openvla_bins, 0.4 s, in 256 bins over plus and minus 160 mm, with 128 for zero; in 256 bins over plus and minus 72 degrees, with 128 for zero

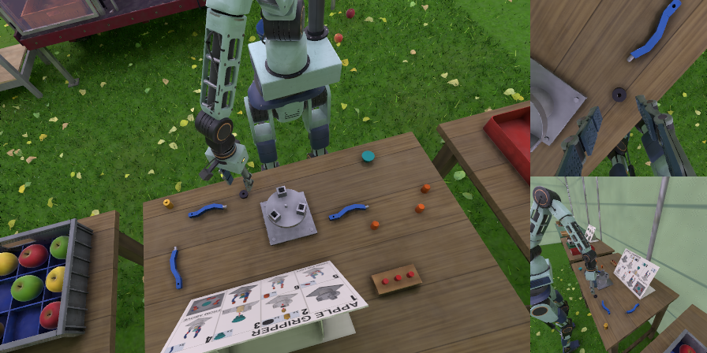R -83 18 908, 13 49 87, -91 -28 29, 57. Base. Camera 1725, -12 -49 -86

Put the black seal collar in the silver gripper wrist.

127 133 135 128 128 128 106 128 128 128
